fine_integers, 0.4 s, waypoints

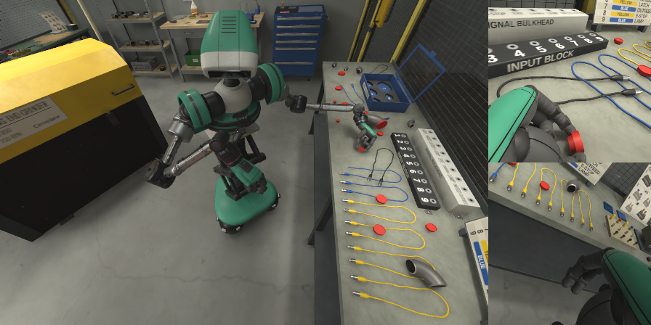R 459 -166 1045, 0 1 -100, 90 43 1, 42, tips 15 18 124, 23 75 125, 6 75 125, -10 40 66, -22 39 59. L 490 513 871, 27 -69 -67, -93 -37 0, 12, tips 15 -27 124, 15 -63 126, 7 -44 67, -10 -42 60, -21 -40 54. Base. Camera 809 -380 1647, -58 31 -75, 53 84 -7
45930,-16598,104532,-16748,-26543,-163,4177,1482,1830,12442,2349,7483,12501,610,7530,12540,-953,4028,6610,-2168,3854,5933,49002,51254,87139,20834,-14148,9252,1232,1477,-2651,12422,1532,-6347,12619,654,-4419,6709,-984,-4175,6021,-2121,-4045,5405,0,0,0

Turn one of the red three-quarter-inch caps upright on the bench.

45945,-16587,104519,-16745,-26543,-162,4177,1482,1830,12442,2349,7483,12501,610,7530,12540,-953,4028,6610,-2168,3855,5933,48987,51297,86732,20850,-14154,9234,0,1477,-3256,12260,1599,-5671,12405,641,-4425,6650,-997,-4169,5986,-2080,-4049,5400,-5,14,1
